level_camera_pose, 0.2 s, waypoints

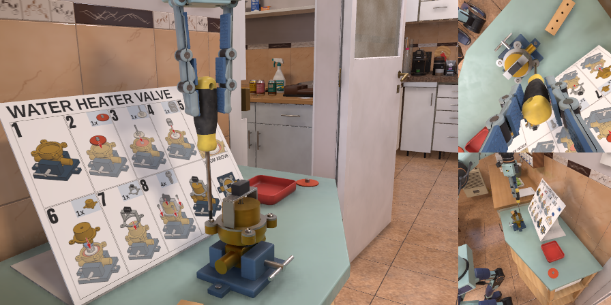R -30 51 532, 0 100 1, -89 0 -46, 33. Base. Camera 1157, -1 23 97, 100 3 0
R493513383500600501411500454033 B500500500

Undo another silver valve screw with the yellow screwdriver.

R493513383500600500434500425023
